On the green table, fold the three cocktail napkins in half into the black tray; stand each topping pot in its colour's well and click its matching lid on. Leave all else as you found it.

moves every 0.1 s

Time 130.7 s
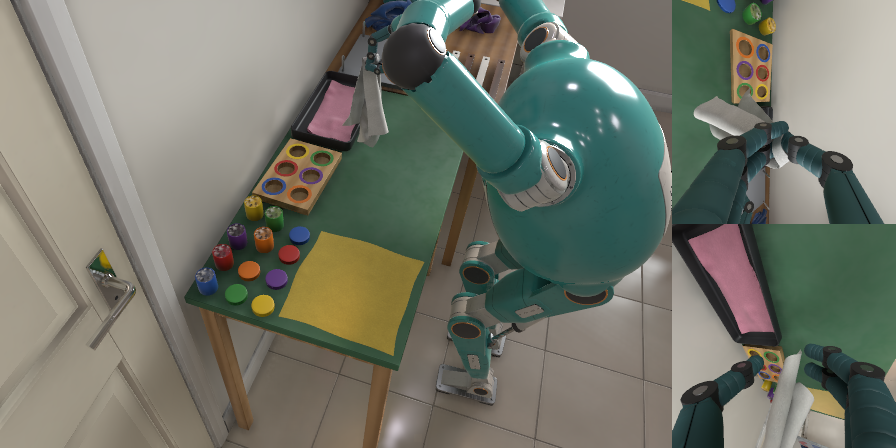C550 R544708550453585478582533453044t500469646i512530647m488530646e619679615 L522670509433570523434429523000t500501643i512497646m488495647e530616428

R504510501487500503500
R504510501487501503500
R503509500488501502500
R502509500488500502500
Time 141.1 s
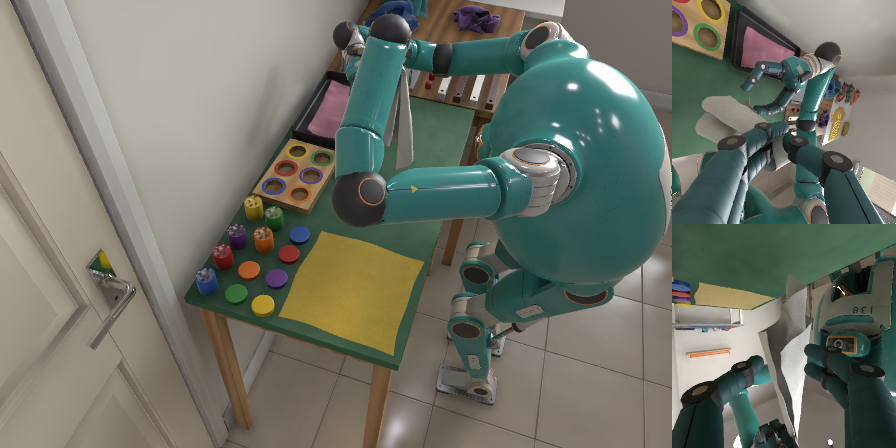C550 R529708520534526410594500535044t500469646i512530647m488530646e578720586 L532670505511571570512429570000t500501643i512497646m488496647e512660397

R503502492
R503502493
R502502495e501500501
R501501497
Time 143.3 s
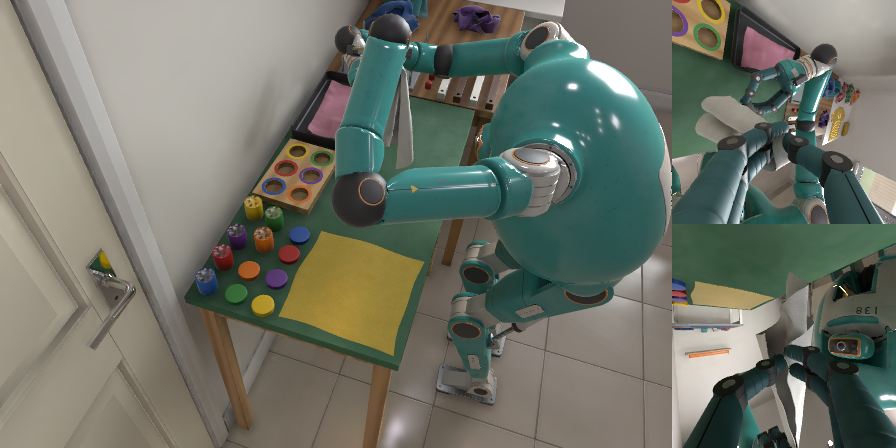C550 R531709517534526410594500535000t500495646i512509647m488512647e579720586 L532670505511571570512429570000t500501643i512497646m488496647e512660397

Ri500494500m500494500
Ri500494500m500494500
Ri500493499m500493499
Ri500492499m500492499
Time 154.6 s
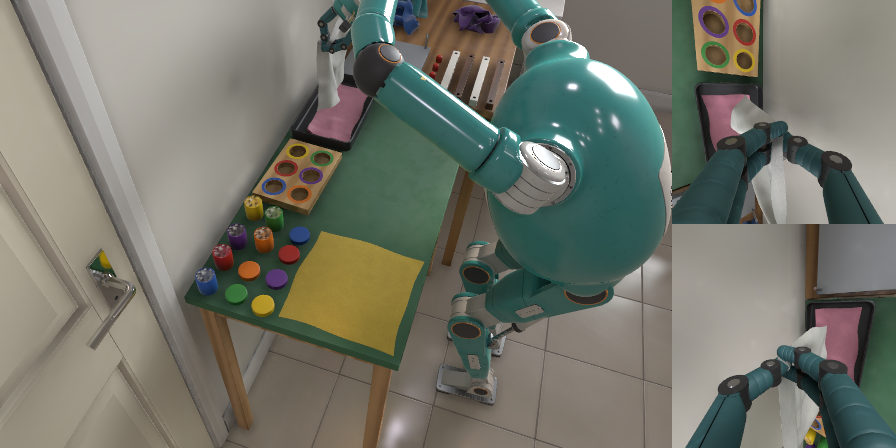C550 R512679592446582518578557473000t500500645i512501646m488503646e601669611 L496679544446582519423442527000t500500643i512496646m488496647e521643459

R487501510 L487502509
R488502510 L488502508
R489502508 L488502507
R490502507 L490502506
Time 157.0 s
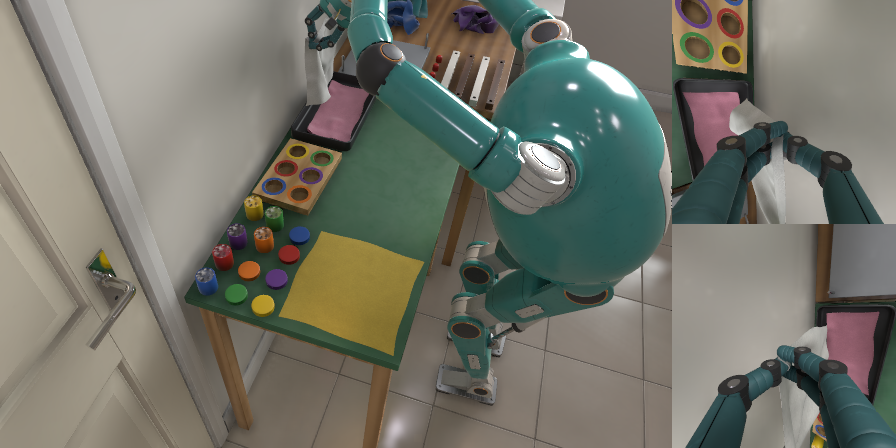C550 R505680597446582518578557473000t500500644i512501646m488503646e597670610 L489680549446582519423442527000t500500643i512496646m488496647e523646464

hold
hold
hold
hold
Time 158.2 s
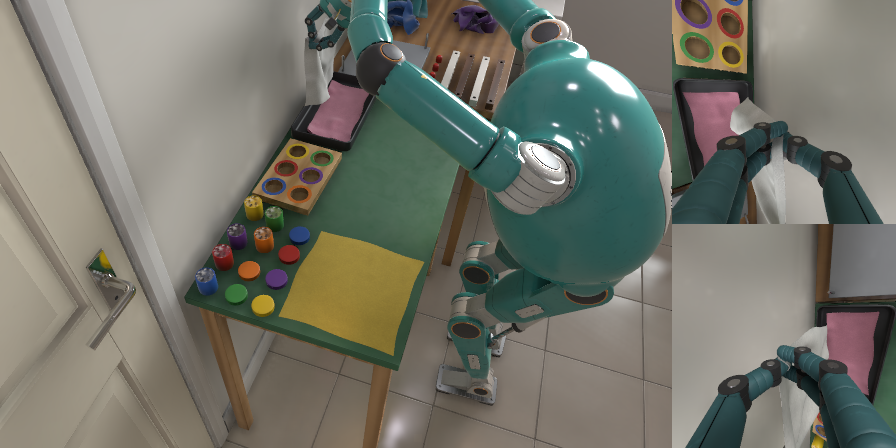C550 R505680597446582518578557473000t500500644i512501646m488503646e597670610 L489680549446582519423442527000t500500643i512496646m488496647e523646464

hold
hold
hold
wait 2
R502500500500501499500 L502500499499500499500
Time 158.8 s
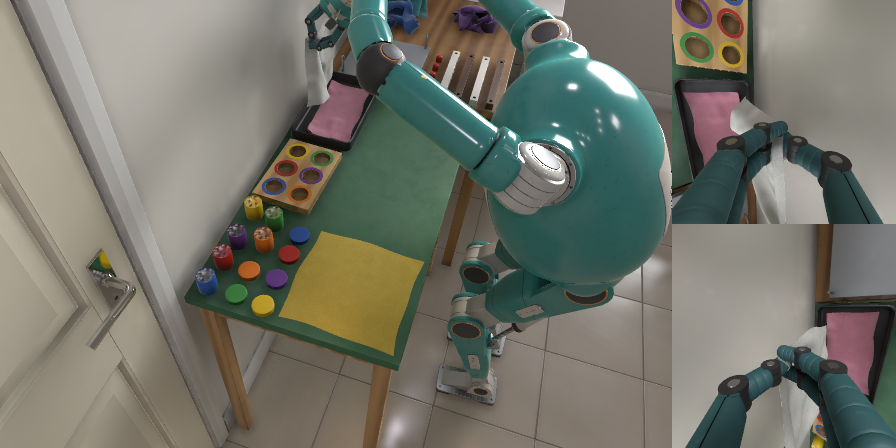C550 R505680597446582518578557473000t500500644i512501646m488503646e597670610 L489680549446582519423443527000t500500643i512496646m488496647e523646464

R504501499500501497500 L504500499499500497500
R506501498499500496500 L506501498499500495500
R507501498498500495500 L507502497498500495500
R507501498498500494500 L507502497498500494500
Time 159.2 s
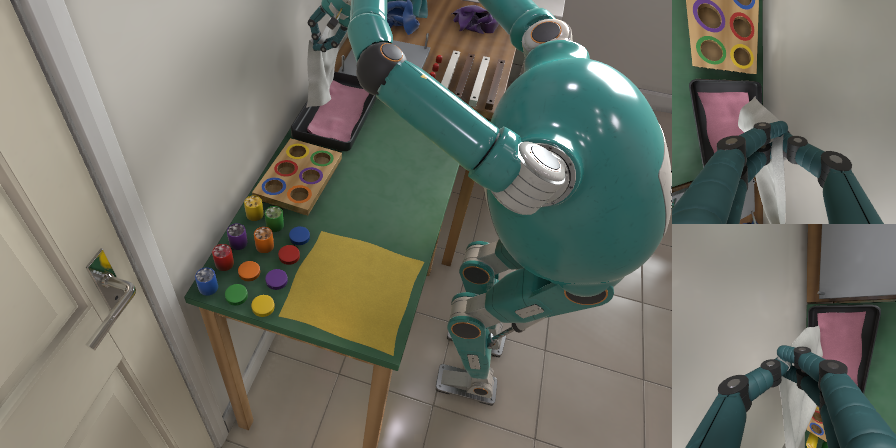C550 R508681596452586516581551472000t500500645i512501646m488503646e596669610 L492681548452586517419449529000t500500643i512496646m488496647e523646464

R508502497498500493500 L508501497498500493500
R509502497498500493500 L508502497498500493500
R509502497498500493500 L509502497497500493500
R510502497498500492500e497493498 L510502497497500493500
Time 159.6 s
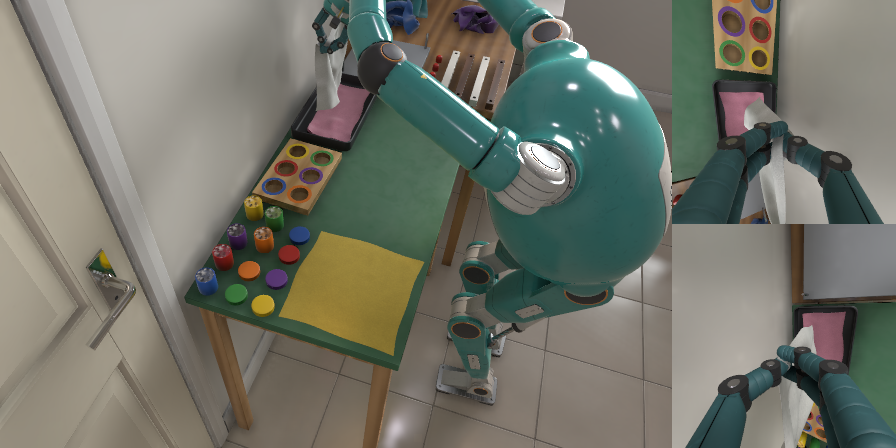C550 R512682594461591513586541471000t500500645i512501646m488503646e595669609 L496682546461591514414459530000t500500643i512496646m488496647e523646465

R510502497498501492500e501490499 L510502497497500492500
R510502497497501492500e500493499 L511502496497500492500
R510502497497500492500e500493499 L511502496497499492500
R510503497497500492500e499494499 L510502496497499492500
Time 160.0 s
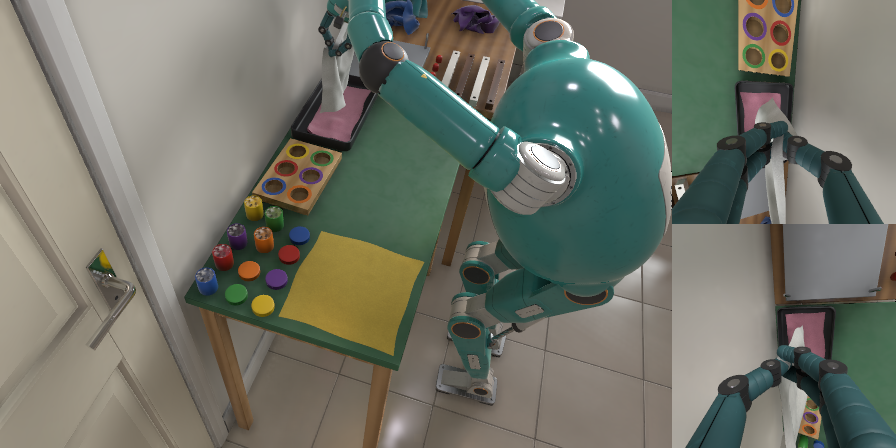C550 R517683593472596509590529469000t500500645i512501646m488503646e594665608 L501683545472596509410471531000t500500643i512496646m488496647e524647467

R511501497498500492500e500494499 L509501496498500492500
R510503497498500492500e498495499 L510503497498501492500
R509502497497500492500e498495499 L509502497497500492500
R509503497497500492500e498495499 L509503497497500493500
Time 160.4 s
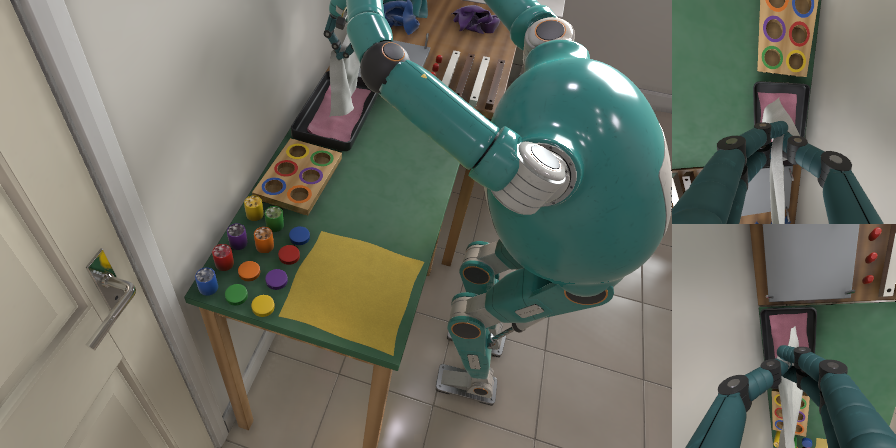C550 R522684591484599505593517468000t500500645i512501646m488503646e594663608 L506684543484599505407483533000t500500643i512496646m488496647e525648469

R508501497498500493500e499494498 L508502497498500494500e501499501
R508502497498500494500e500494499 L508502497498500494500e501502502
R507502498498500495500e499497499 L506502497498500494500
R506501498499500495500e501496499 L506501498499500495500
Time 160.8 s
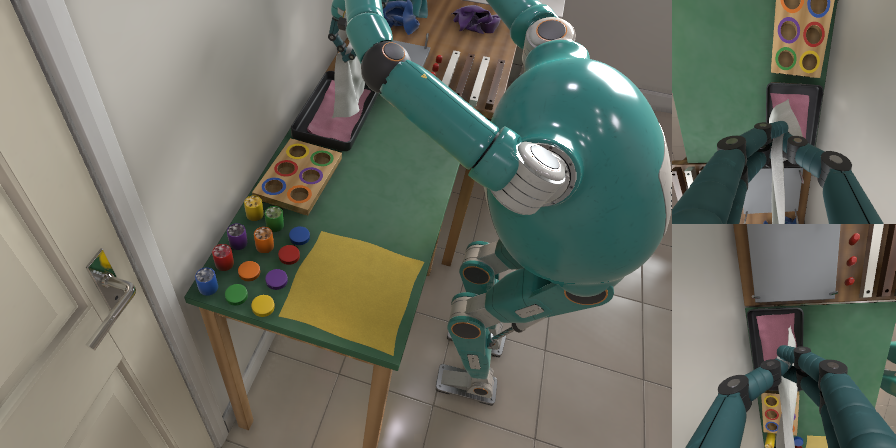C550 R525685590492600503594508467000t500500645i512501646m488503646e594660607 L509685542492600503406492533000t500500643i512496647m488496647e525649469

R505502498499500496500e501494499 L505502499499500496500
L503500499
L501500499
R500500501500500499500
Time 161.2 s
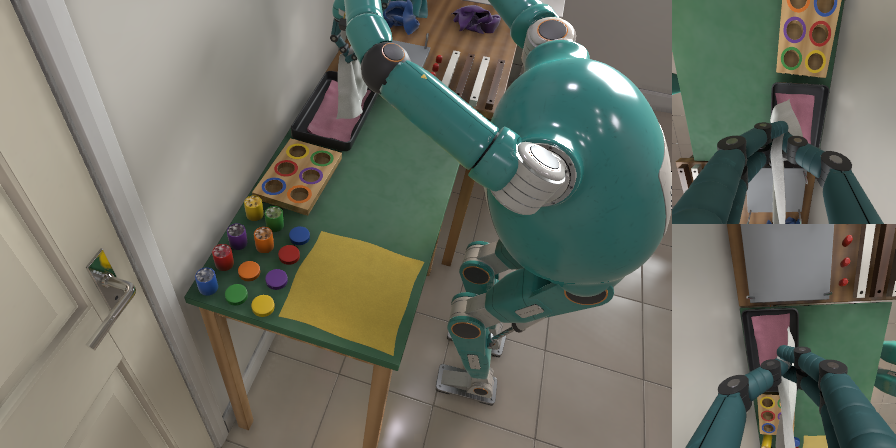C550 R526685590495600502594506467000t500500645i512501646m488503646e594659607 L510685541495600502406494533000t500500643i512496647m488496647e525649470

hold
R500500500
hold
hold
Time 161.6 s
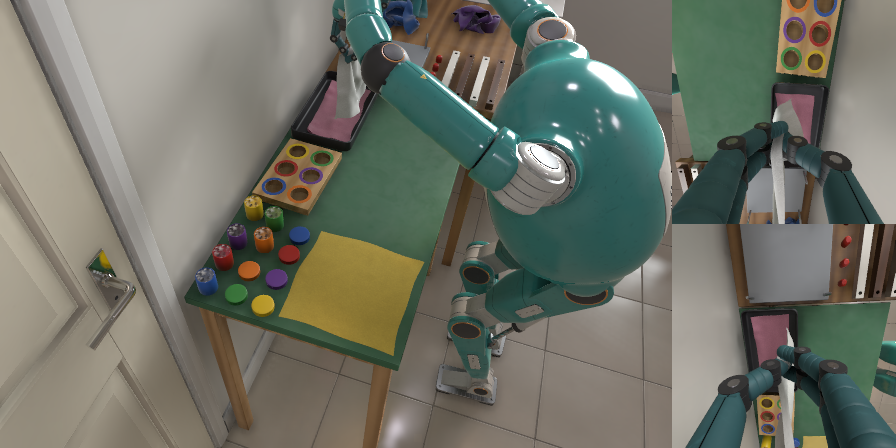C550 R526685590495600502594505467000t500500645i512501646m488503646e594659607 L510685541495600502406494533000t500500643i512496647m488496647e525649470

hold
hold
hold
hold
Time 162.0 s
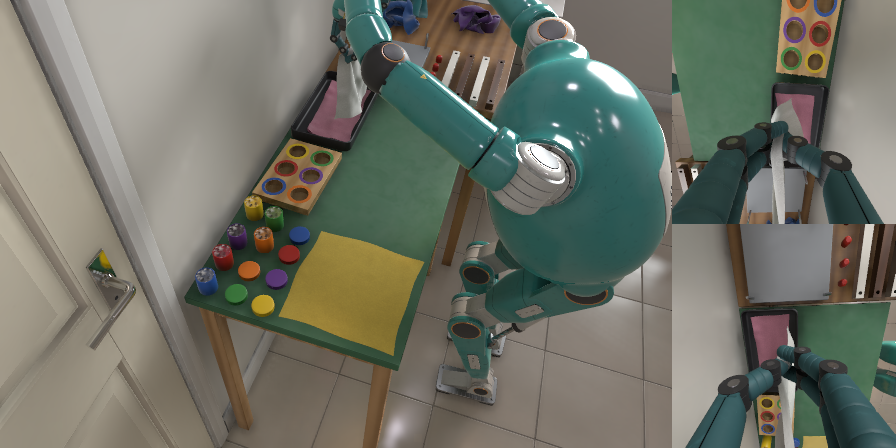C550 R526685590495600502594505467000t500500645i512501646m488503646e594659607 L510685541495600502406494533000t500500643i512496647m488496647e525649470

hold
hold
L500500500
hold
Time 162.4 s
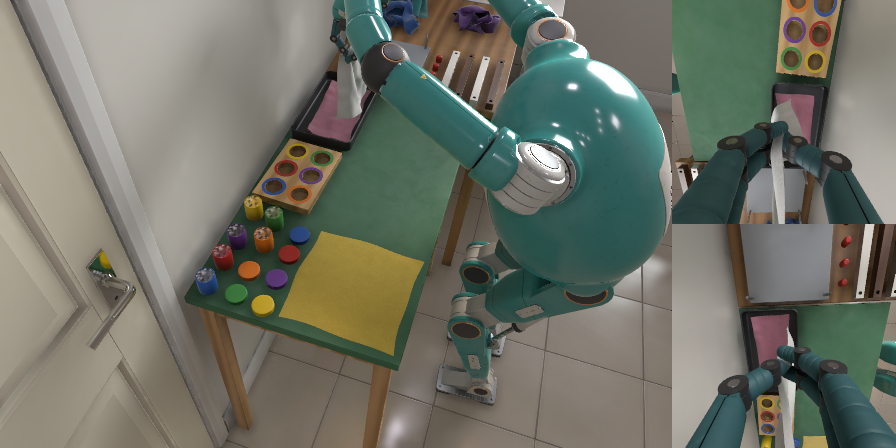C550 R526685590495600502594505467000t500500645i512501646m488503646e594659607 L510685541495600502406494533000t500500643i512496647m488496647e525649470

hold
hold
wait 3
R500502500 L500503500
R500505500e504498501 L500506500
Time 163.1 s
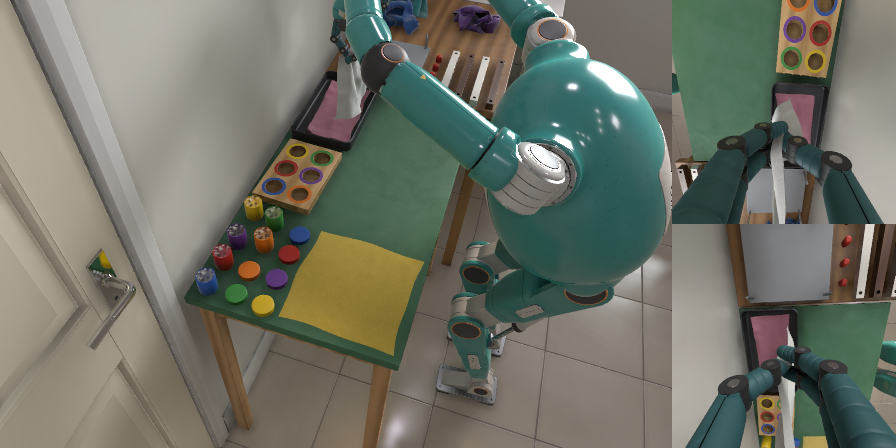C550 R526686589495600502594505467000t500500645i512501646m488503646e594659607 L510686541495600502406494533000t500500643i512496647m488496647e525649470

R500507500e504497501 L500508500
R499507499e504498501 L500508500
R499509499 L500509500
R499509500 L499510501
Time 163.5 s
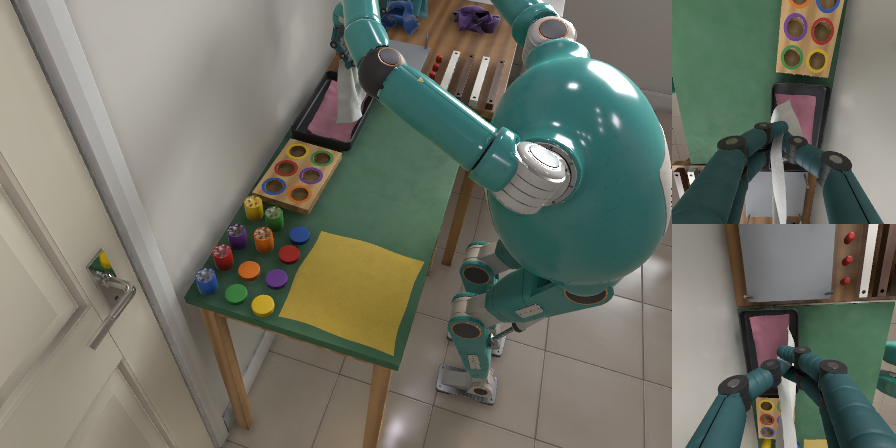C550 R526689589495600502594505467000t500500645i512501646m488503646e595658607 L510690542495600502406494533000t500500643i512496647m488496647e524651469

R499509500 L499512501
R498509500 L500511500
R498510501 L499511500
R497510501500500501500 L499512500
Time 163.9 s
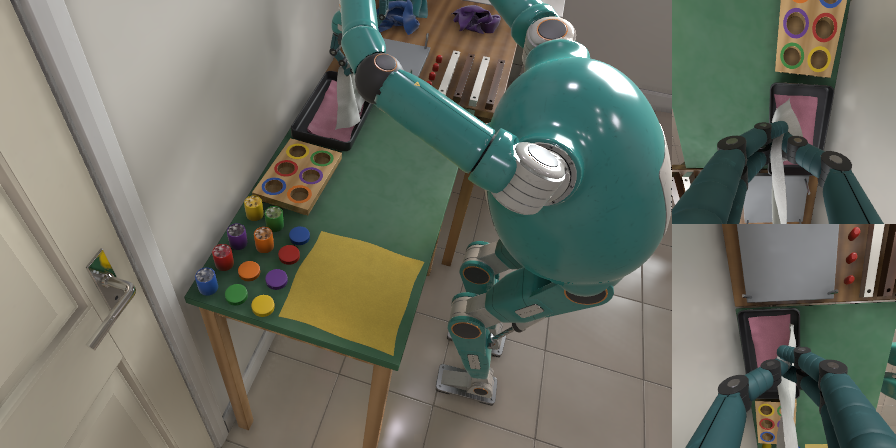C550 R525694589495600502594505467000t500500645i512501646m488503646e595660608 L510695542495600502406494533000t500500643i512496647m488496647e523654468

R495510502 L499512501
R494510502500500501500 L498512501
R493510502 L497513501
R493510503501500501500 L496513501
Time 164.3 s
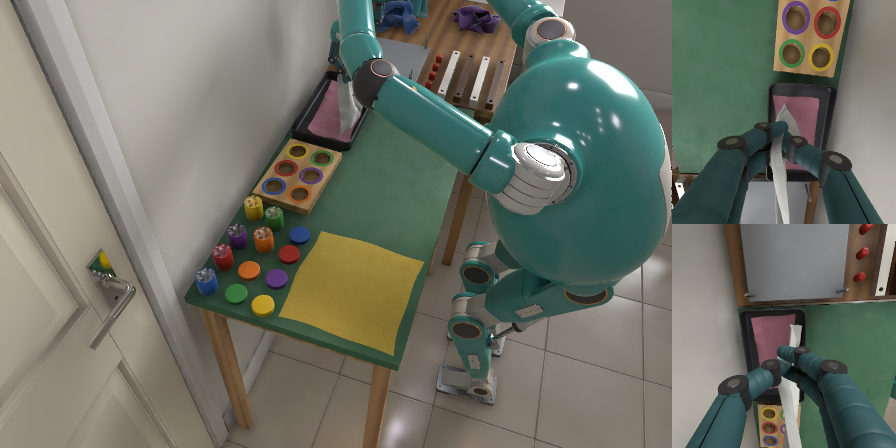C550 R522698590494600502594507467000t500500645i512501646m488503646e595662608 L509701542495600502406494533000t500500643i512496647m488496647e522657468

R492510503501500502500 L494512502500500501500
R492509503501500502500 L493512503
R492509503501500502500 L492512503501500502500
R491509503500500502500 L491512503
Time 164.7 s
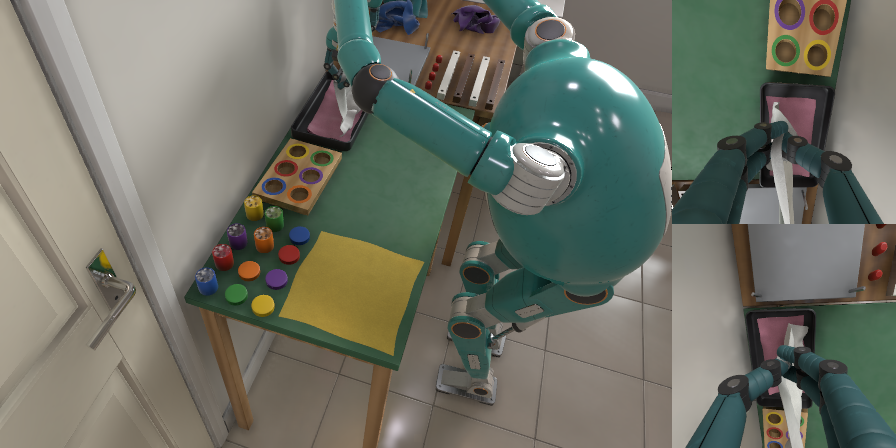C550 R519702592491600503594510467000t500500645i512501646m488503646e594664608 L505706544492600503406492533000t500500643i512496647m488496647e521660469

R491509503501500502500 L490511503501500502500
R490509503501500503500 L490511503501500503500
R490509503501500503500 L489510503501500503500
R490509504501500503500 L489510504501500503500
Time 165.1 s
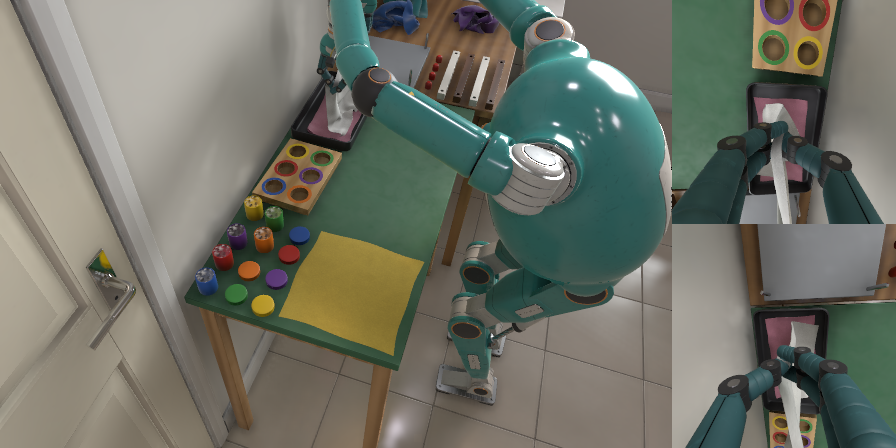C550 R514706593487599505594514468000t500500644i512501646m488503646e592666608 L500710545489599504406488533000t500500643i512496647m488496647e521663470

R490509504 L489510504501500503500
R491509503501500502500 L489510504501500503500
R491509503501500503500 L489509504501500503500
R491509503501500503500 L489509504501500503500
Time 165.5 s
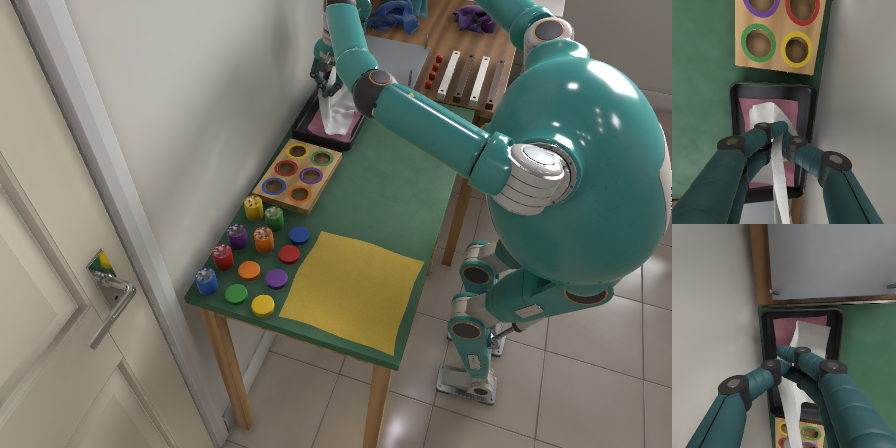C550 R510710595483598506593518468000t500500644i512501646m488503646e591668607 L495715547484599505407484532000t500500643i512496647m488496647e522665471

R492508503501500503500 L490509503501500503500
R492508503501500503500 L490510503501500503500
R492508503501500503500 L491510503502501503500
R492509503501500503500 L491509503501501503500
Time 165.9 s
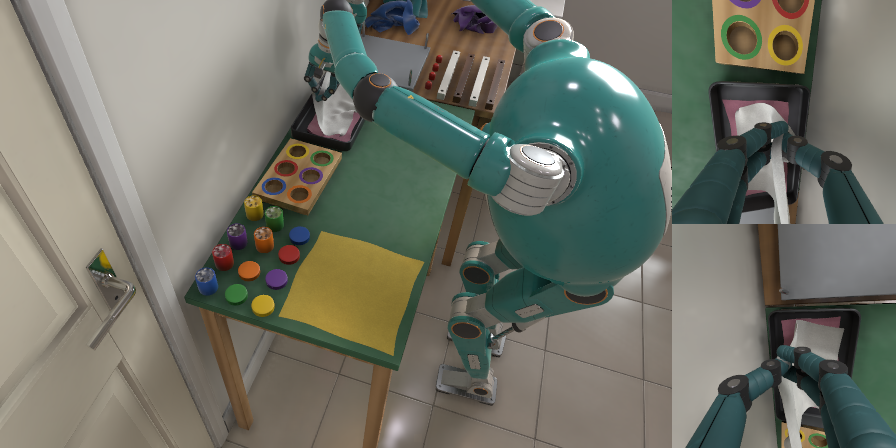C550 R506714596479598507592522468000t500500644i512501646m488503646e590670607 L491719548480598507408479533000t500500643i512497646m488496647e522668472

R493509502501500503500 L491508503501500503500
R493508502501500503500 L492508503501500503500
R493507502501500503500 L492508503501500503500
R493507502 L492508502501500503500
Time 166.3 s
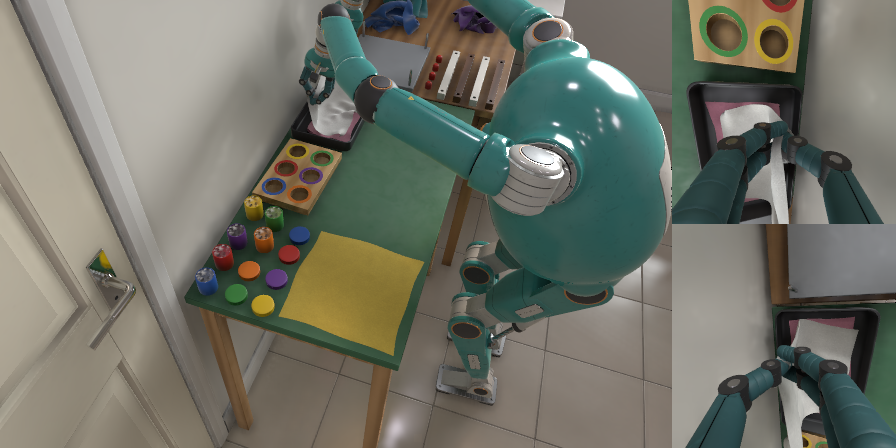C550 R503717597475597508591526468000t500500644i512501646m488503646e590672607 L487722550476597508409475532000t500500643i512496647m488496647e523670473

R494507503501500502500 L492507502501500503500
R495506503501500502500 L493507502501500503500
R495506502501500502500 L495506503501500502500
R495506502501500502500 L495506502501500502500
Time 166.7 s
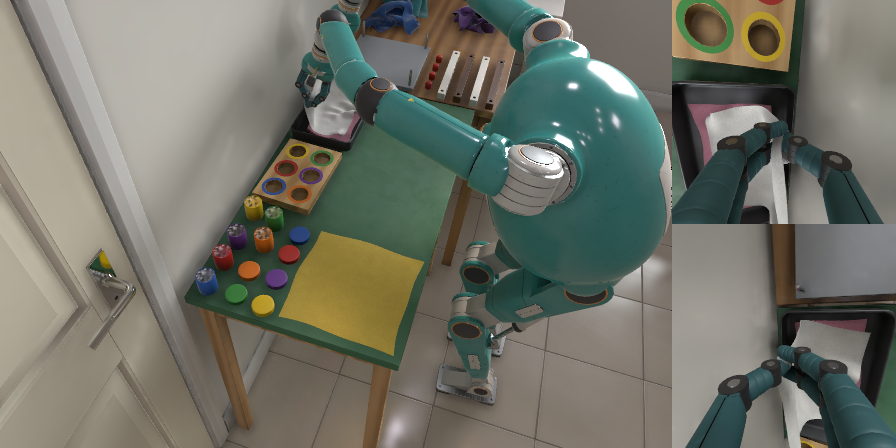C550 R500720598473596510591529469000t500500644i512501646m488503646e589673607 L484725551473596510410471532000t500500643i512496647m488496647e523672474

R496505501500500502500 L495505501501500502500
R497504501 L495504501501500502500
R498502501501500501500 L497502501
hold
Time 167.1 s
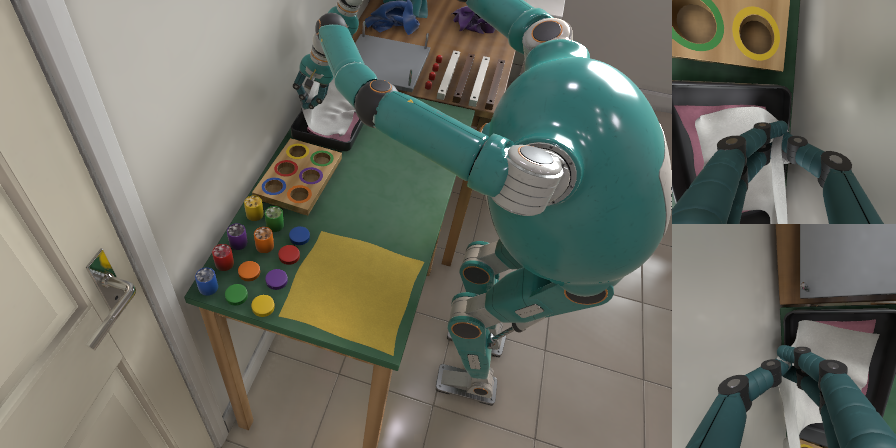C550 R499721599471595510590531469000t500500644i512501646m488503646e589674607 L483727551471595511410469532000t500500643i512496647m488496647e523673474

hold
L500500500
hold
R500499500
R501495499 L501496500e500493501
R502491499499500499500 L502491499500500499500e499492500
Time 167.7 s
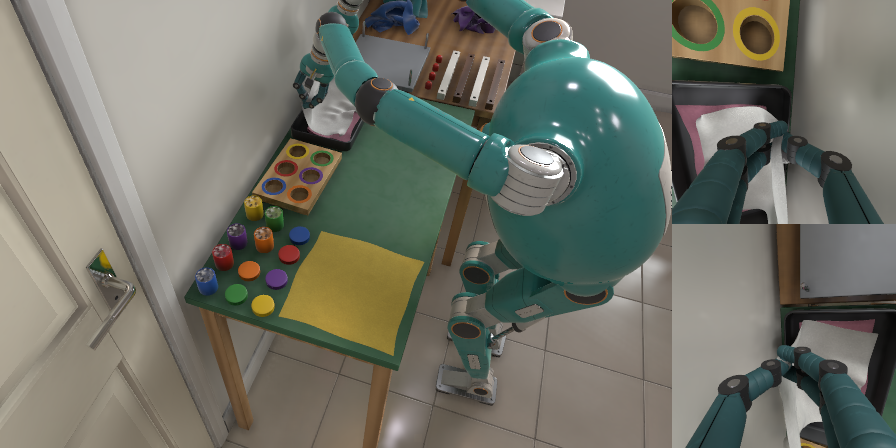C550 R499720598471595510590531469000t500500644i512501646m488503646e589674607 L483725551470595510410469532000t500500643i512496647m488496647e524672474

R502488499 L502487499e499493500
R502486499 L503486499499500499500e501493500
R503484499500500499500 L504484499499500499500e502490500
R505484499 L505484498
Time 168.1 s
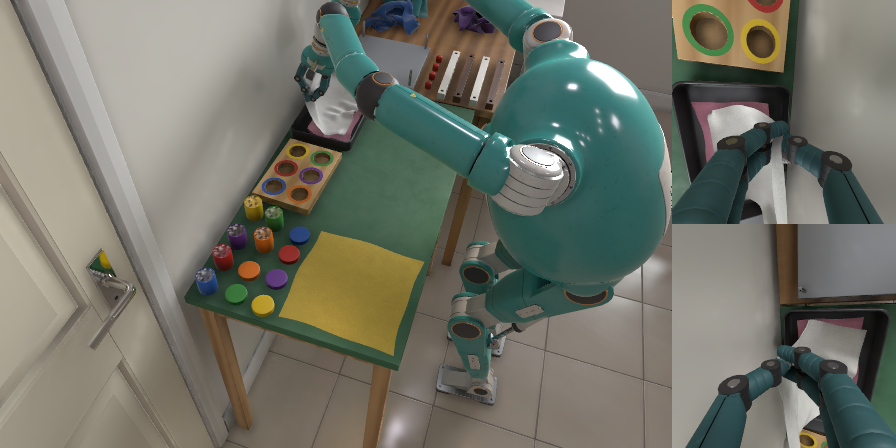C550 R501714598473596509591529469000t500500644i512501646m488503646e589672607 L484719551472596510410470532000t500500643i512496647m488496647e524668474

R505482498500500499500 L505483498500500499500
R507483498500500498500 L506484498499500498500
R507481498 L507481498499500498500
R507481498499500499500 L508480498
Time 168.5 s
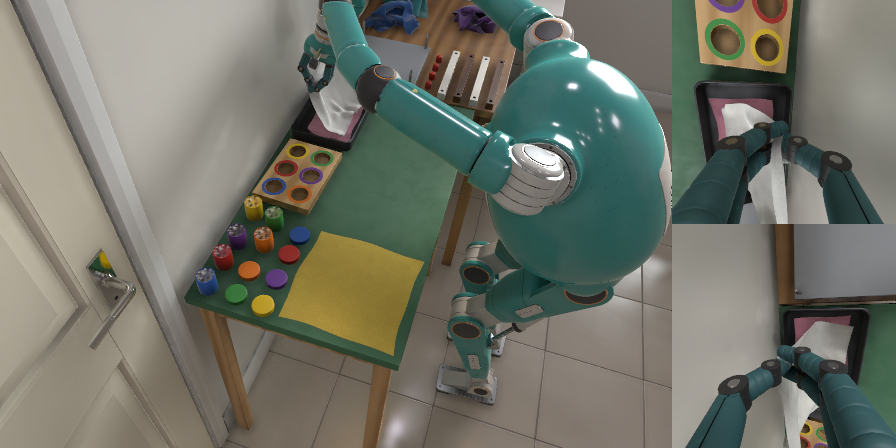C550 R504706597474596509591527469000t500500644i512501646m488503646e590668607 L487711550474596509409473532000t500500643i512496647m488496647e524664473

R509481497499501498500 L509480496500500498500
R509480497 L510480496
R510478496500500498500 L511479496499500499500
R513477496 L512477496499500498500
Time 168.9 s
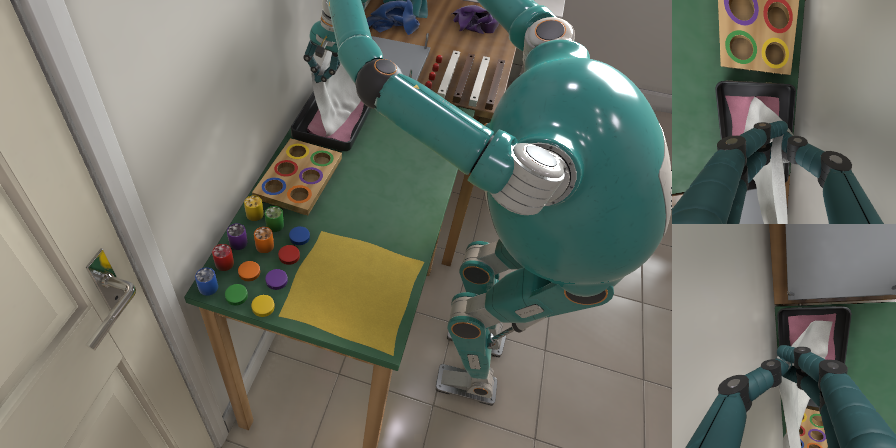C550 R508697595477597508592525468000t500500644i512501646m488503646e590665607 L492702548476597508409475532000t500500643i512496647m488496647e523659471

R514476496499500499500 L514476496
R515476495499500498500 L515476495499500499500
R516478494 L516478494499500499500
R517481494500500498500e504496502 L517481494500500498500e500486493
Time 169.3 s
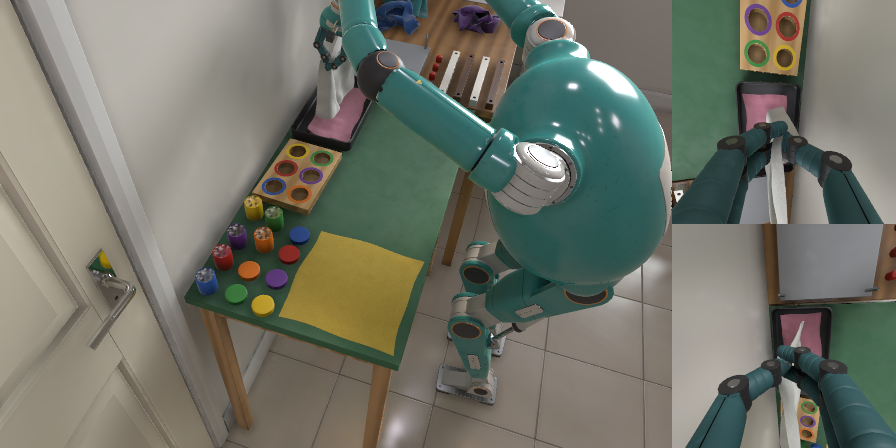C550 R515687593478597508592523468000t500500644i512501646m488503646e593661607 L499692546478597508408477532000t500500643i512496647m488496647e524653470

R518485494e511490502 L518486494500500498500
R519490493499500498500 L519490493
R521494493500500500500 L521496493
R522498493501500502500 L522498493501500502500
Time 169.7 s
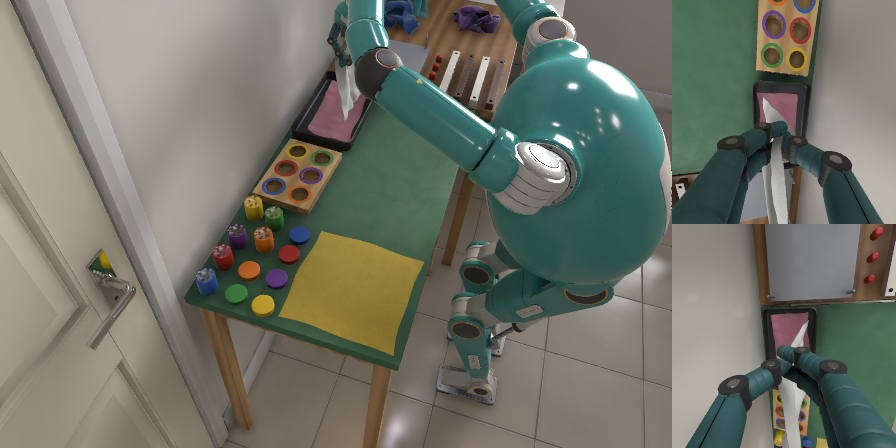C550 R524683590479597508592523468000t500500644i512501646m488503646e599657608 L508689543479597508408477532000t500500643i512496647m488496647e522650466

R524500492501500503500 L524500492501500504500
R525500491501500504500 L526500491501500504500
R525500491500500504500 L525499491501500503500e498492490
R525500492500500503500 L524499492501500503500e499493492
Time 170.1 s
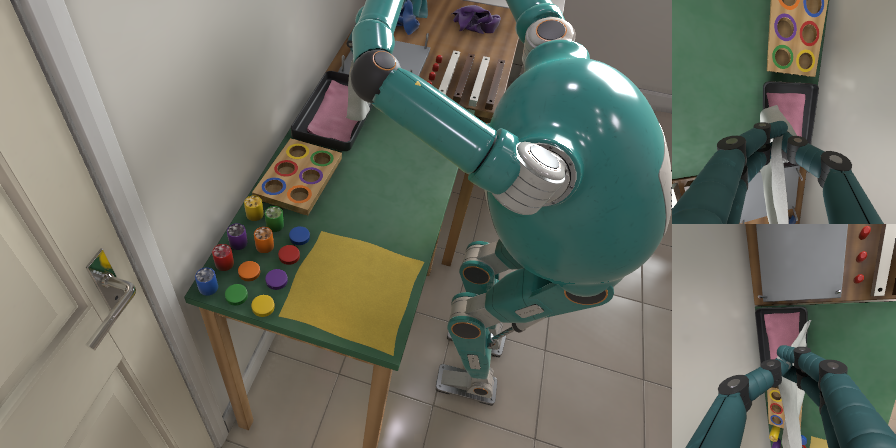C550 R535683586473596509590529469000t500500644i512501646m488503646e610657611 L519689539473596510410471532000t500500643i512496647m488496647e520648461

R523500493501500503500 L523500493501500504500e500495496
R520500494501500503500 L521500493501500503500e500496497
R517501494501500503500 L516501494501499502500e501495498
R514502495 L513503495e500498498
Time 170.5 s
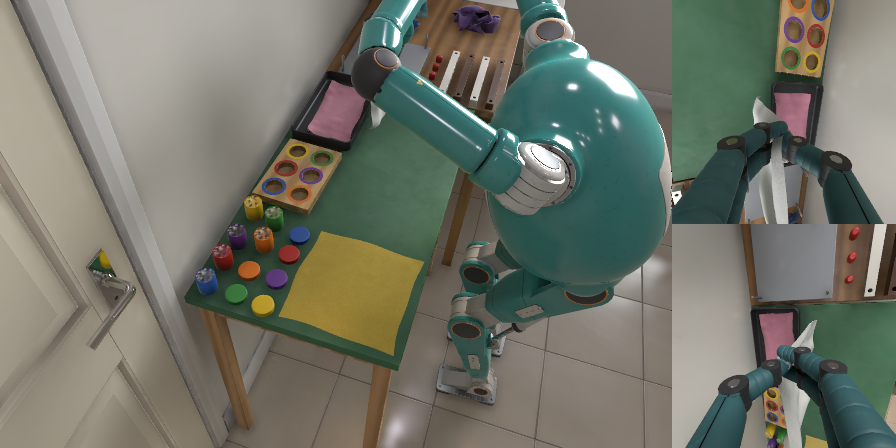C550 R543683583468594511589534469000t500500644i512501646m488503646e621655612 L527689536468594511411466531000t500500643i512496647m488496647e520646459

R512505496500500501500 L511507497500500501500
R510510497 L509511497
R508514498 L508514498
R507515498 L507515498
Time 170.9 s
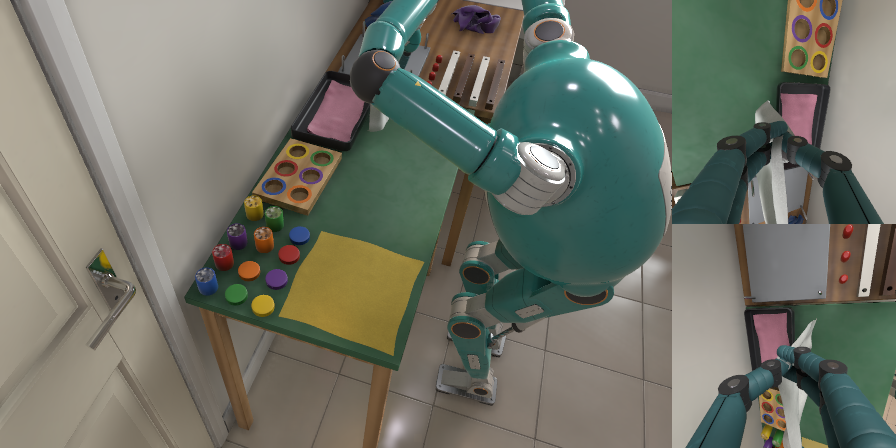C550 R547688582468594511589534469000t500500644i512501646m488503646e627654612 L531694535467594511411466531000t500500643i512496647m488496647e520647460

R506515498 L505515498
R505513498 L504513498
R503508499 L503508499
hold
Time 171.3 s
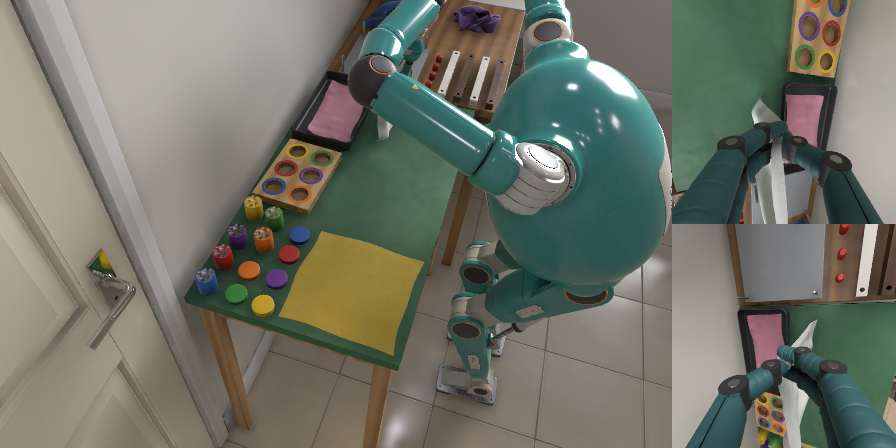C550 R549692581468594511589534469000t500500644i512501646m488503646e630654612 L532699534468594511411466531000t500500643i512496647m488496647e519650460

hold
hold
R499500500 L499501500
R497502501 L497503501
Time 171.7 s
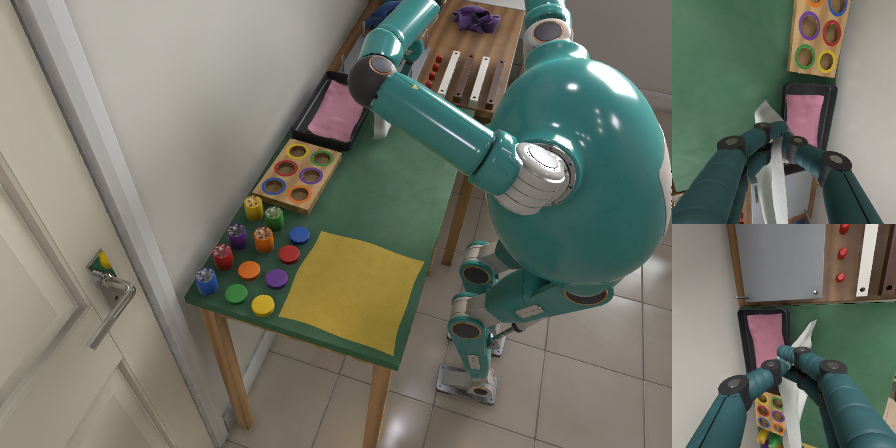C550 R549692581468594511589534469000t500500644i512501646m488503646e630654612 L532699534468594511411466531000t500500643i512496647m488496647e519650460

R495504502500500499500 L495504501500500499500
R494506502 L495505502
R494507502500500499500 L494506502500500499500
R493507502499500499500 L493507502
